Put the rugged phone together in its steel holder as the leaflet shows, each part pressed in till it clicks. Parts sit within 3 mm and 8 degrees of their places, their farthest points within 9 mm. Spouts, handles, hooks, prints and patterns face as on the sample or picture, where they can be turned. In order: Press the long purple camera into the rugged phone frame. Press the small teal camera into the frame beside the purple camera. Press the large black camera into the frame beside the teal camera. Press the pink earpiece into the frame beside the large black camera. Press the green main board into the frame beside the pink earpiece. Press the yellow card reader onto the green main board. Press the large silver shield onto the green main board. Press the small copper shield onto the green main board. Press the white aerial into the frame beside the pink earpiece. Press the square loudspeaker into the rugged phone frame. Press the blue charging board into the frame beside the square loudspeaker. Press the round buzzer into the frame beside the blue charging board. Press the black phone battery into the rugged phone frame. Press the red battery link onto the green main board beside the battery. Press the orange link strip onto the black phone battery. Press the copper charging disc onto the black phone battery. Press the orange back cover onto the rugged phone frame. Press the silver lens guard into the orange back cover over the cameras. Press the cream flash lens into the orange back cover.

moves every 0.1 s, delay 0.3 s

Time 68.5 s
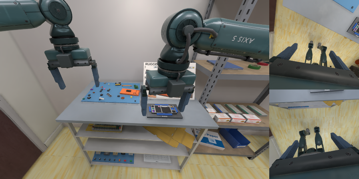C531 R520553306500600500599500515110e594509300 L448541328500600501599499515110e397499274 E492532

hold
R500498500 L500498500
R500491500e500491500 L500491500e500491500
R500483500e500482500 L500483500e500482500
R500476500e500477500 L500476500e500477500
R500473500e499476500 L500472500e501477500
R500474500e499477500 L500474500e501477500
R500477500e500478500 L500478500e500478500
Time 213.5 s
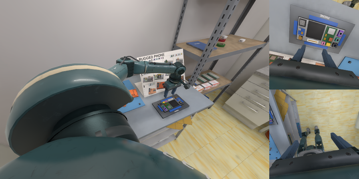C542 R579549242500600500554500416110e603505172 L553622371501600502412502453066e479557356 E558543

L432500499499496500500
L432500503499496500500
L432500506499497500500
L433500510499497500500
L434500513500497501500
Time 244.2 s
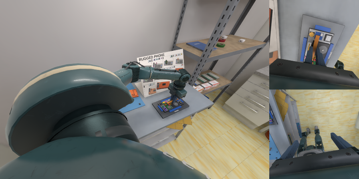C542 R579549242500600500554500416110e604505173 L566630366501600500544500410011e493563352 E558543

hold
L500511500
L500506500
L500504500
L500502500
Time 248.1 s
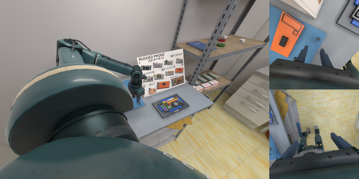C542 R579549242500600500554500416110e603505172 L494622361501600501562500421042e427531344 E558543

L489510500
L496506500500500500500
L498504500
L499502500
hold
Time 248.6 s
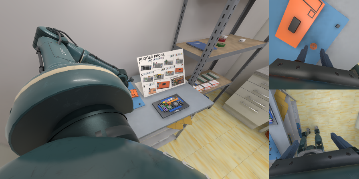C542 R579549242500600500554500416110e603505172 L480628360500600501564500423042e424526341 E558543

hold
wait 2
L500502500500485500500
L500505499500473500500
L500509499500479500500
L500512500500492500500
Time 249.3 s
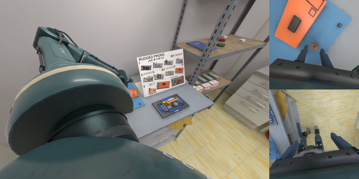C542 R579549242500600500554500416110e603505172 L480629360500600501565500424042e424526342 E558543

L500512500
L500509499
L500506500
L500504500
hold
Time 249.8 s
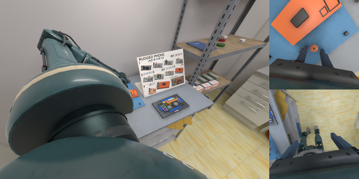C542 R579549242500600500554500416110e603505172 L480634360500600500582500443042e426529343 E558543

hold
L500500500
hold
L500500500500500500460
L500500500500500500460
L500500500500500500463
hold
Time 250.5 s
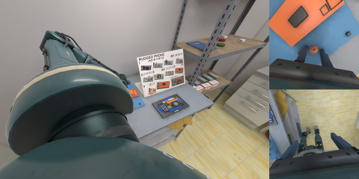C542 R579549242500600500554500416110e603505172 L480635360500600501582500443041e427529344 E558543

L500499500
L500494500
L502486500
L510478500500499500500e493497495
L521473500500496500500
